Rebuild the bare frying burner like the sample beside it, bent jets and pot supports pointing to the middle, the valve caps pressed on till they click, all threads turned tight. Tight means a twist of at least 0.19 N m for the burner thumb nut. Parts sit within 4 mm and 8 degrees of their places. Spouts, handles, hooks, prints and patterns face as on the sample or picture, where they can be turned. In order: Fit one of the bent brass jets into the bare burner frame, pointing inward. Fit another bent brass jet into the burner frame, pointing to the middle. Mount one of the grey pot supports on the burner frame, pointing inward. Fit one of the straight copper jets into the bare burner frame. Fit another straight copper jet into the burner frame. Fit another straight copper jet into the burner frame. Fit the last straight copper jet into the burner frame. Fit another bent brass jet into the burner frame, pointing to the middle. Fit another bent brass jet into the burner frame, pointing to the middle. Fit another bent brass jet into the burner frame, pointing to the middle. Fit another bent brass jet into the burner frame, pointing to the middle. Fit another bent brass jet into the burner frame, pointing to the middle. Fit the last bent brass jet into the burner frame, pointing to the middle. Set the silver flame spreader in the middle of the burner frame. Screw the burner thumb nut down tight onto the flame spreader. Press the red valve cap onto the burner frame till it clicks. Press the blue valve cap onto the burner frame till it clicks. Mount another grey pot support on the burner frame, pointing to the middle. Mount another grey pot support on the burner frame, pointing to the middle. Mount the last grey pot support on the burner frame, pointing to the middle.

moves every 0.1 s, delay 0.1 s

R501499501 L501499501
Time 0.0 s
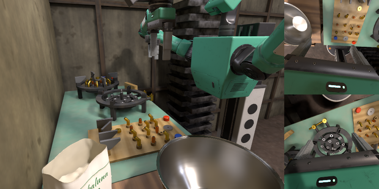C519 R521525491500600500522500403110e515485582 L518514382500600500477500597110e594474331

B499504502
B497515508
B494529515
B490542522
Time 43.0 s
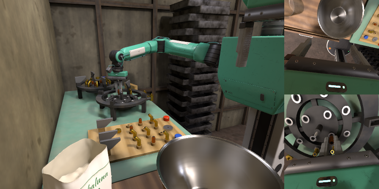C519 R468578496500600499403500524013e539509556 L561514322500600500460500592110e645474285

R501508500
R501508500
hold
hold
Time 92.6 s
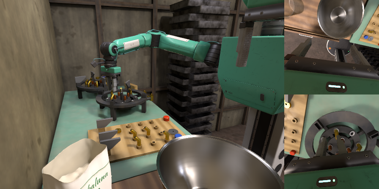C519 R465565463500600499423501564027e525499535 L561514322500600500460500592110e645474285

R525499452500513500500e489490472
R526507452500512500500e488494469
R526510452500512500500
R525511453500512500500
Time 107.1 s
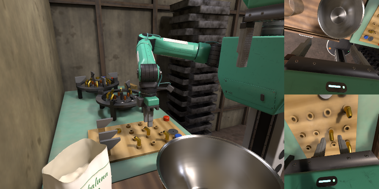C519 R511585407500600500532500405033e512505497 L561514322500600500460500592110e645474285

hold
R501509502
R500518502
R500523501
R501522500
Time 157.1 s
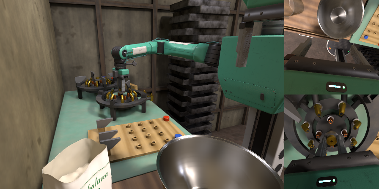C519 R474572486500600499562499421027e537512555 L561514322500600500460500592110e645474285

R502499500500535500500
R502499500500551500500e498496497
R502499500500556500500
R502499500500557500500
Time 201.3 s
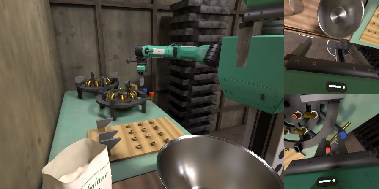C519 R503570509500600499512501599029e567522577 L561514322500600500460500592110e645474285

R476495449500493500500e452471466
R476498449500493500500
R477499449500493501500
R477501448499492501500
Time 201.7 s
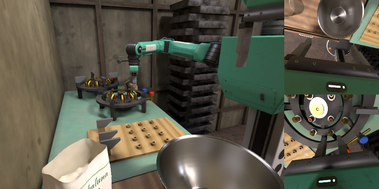C519 R492567488501600500502500600029e547510564 L561514322500600500460500592110e645474285

R476501449499492501500
R475500449500493501500e464485451
R476500449500493500500e467486449
R476500449499492500500
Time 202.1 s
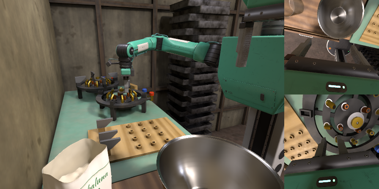C519 R482568466500600500491500600029e531504545 L561514322500600500460500592110e645474285

R476501449499492501500
R476502450500493501500
R476503449500493501500
R476506450499493501500
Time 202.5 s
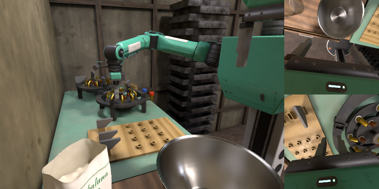C519 R471569444500600500480500598029e519501524 L561514322500600500460500592110e645474285

R476510451499493501500
R479518457500494501500
R483525465500495500500
R490526481500497500500
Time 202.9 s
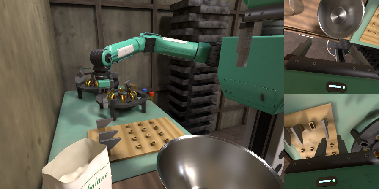C519 R461573424500600500471500596029e512505501 L561514322500600500460500592110e645474285

R496521495
R499511502
R500503503499500501500
hold
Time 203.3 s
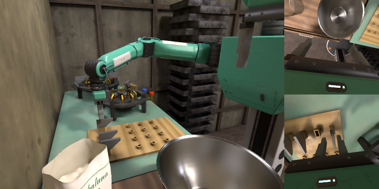C519 R458582418501600500468500595029e511510494 L561514322500600500460500592110e645474285

R501499501
Re500498496
hold
R501502501
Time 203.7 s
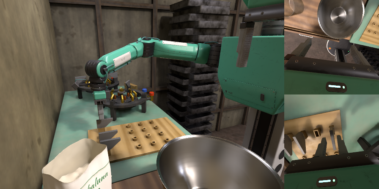C519 R458582419500600499468501595029e511510495 L561514322500600500460500592110e645474285

R501510501
R500516502
R500518502
R501515501
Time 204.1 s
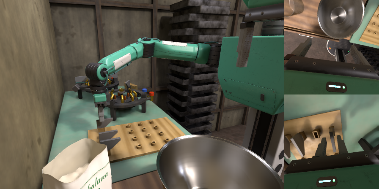C519 R458586419500600499468501595029e511511494 L561514322500600500460500592110e645474285

R501511501
R501506501
hold
hold
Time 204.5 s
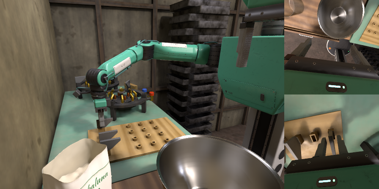C519 R458591419500600499468501595029e510514494 L561514322500600500460500592110e645474285

R501499501500500500471
hold
hold
hold
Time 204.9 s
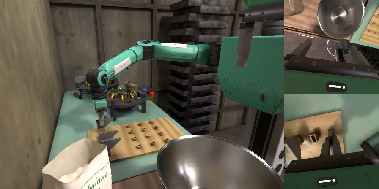C519 R458592419500600499468501595009e510514494 L561514322500600500460500592110e645474285

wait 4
R501499502
hold
hold
hold
R501489501
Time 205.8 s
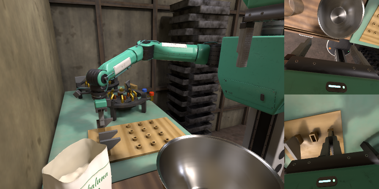C519 R458592419500600499468501595009e510514494 L561514322500600500460500592110e645474285

R501478501
R500465501
R502460502500498500500
R506465506500492500500
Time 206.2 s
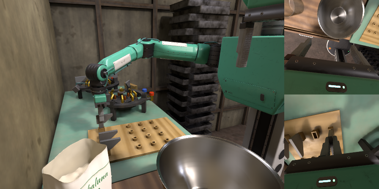C519 R458584419500600499468501595009e511510495 L561514322500600500460500592110e645474285

R510477512501486500500
R512486515500482500500
R513489516500481500500
R513490517500481500500
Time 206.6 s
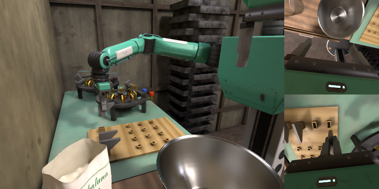C519 R461573423500600499452500588009e512505501 L561514322500600500460500592110e645474285

R514491516500481499500
R514492516500481499500e504496516
R513492516500480500500e505495517
R513492516500480500500
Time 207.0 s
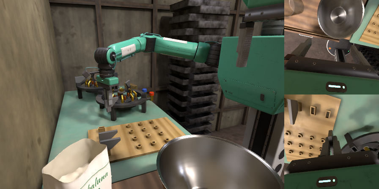C519 R467570430500600499429501571009e514504510 L561514322500600500460500592110e645474285

R514493516500481500500
R513493516500481500500
R513493516500481500500
R513494516501481500500
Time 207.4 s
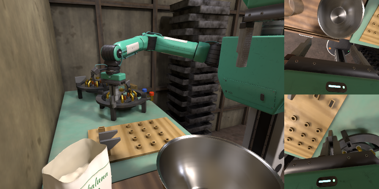C519 R472568436500600499412500548009e517503519 L561514322500600500460500592110e645474285

R514494516501481500500
R514494516500481499500
R514494516500480499500
R513494517500480500500
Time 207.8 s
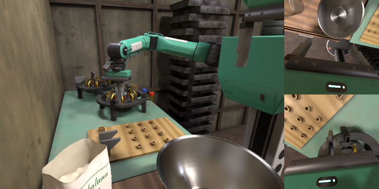C519 R477566443500600500402500521009e520503526 L561514322500600500460500592110e645474285

R513494516500481500500
R514494516500481500500e508498515
R514494516500481500500
R514493516500481500500
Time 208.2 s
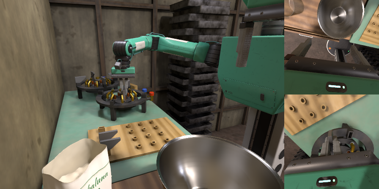C519 R483564450500600500400500492009e523503534 L561514322500600500460500592110e645474285

R513494516500480499500
R513494516501480500500
R513494516500481500500
R514494515500481500500
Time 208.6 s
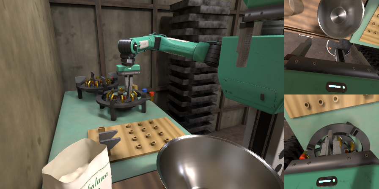C519 R488562456500600500407500464009e528504541 L561514322500600500460500592110e645474285

R514495516500481499500
R514495516500481500500
R514495516500481500500
R514495516501481500500
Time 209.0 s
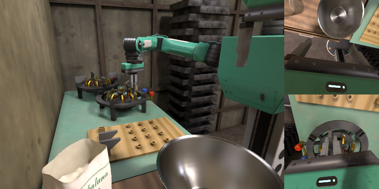C519 R494560463500600499420499440009e533506548 L561514322500600500460500592110e645474285

R513495516501480500500e511500513
R513496515500480500500
R514496515500481499500
R514497516500481499500
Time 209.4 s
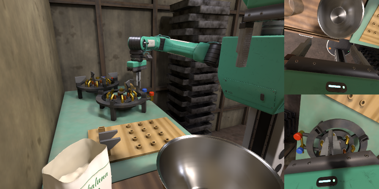C519 R499559470499600500441499419009e538507555 L561514322500600500460500592110e645474285

R513497516500481500500
R513500516500481500500
R513502514500482500500
R509508509500488500500
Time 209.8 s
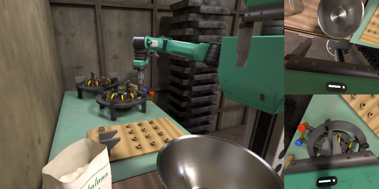C519 R504558476500600499466499406009e544510561 L561514322500600500460500592110e645474285

R505512504
R502509501
hold
hold
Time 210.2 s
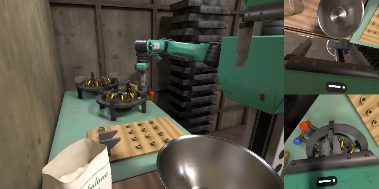C519 R506563479500600499476500403009e546512563 L561514322500600500460500592110e645474285

hold
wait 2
R501499499
hold
R501498499
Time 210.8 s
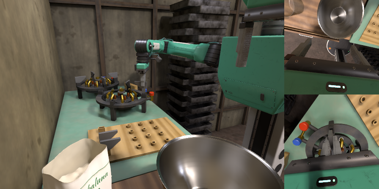C519 R506563479500600499476499403009e546512563 L561514322500600500460500592110e645474285

hold
hold
R501503500
R501507500
R502508500
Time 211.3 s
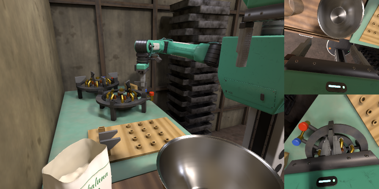C519 R506564478500600499476499403009e546512563 L561514322500600500460500592110e645474285

R502507500
R501508500
R501509500
R501510500
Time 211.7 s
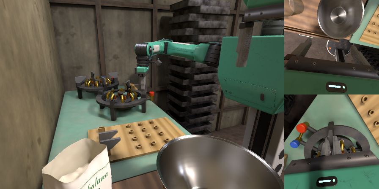C519 R506568478500600499476499403009e546514563 L561514322500600500460500592110e645474285

R501510500
R501506500
hold
hold
